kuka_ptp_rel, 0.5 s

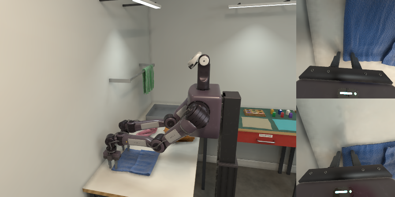R joints 41 -11 -9 46 33 -87 -109, 627 -120 817, 0 0 -100, -100 0 0, 32. L joints 42 -11 -9 44 31 -86 -107, 631 116 818, 0 0 -100, -100 0 0, 32. Torso joints 776. Base. Camera 40 1268 1713, 26 -92 -31, -97 -26 -4

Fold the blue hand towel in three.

R: PTP_REL {A1 -0.89, A2 0.21, A3 -0.41, A4 1.27, A5 0.33, A6 -0.62, A7 -0.24}
R: GRIP(12.2)
L: PTP_REL {A1 -1.03, A2 0.20, A3 -0.57, A4 1.59, A5 0.44, A6 -0.79, A7 -0.26}
L: GRIP(12.7)
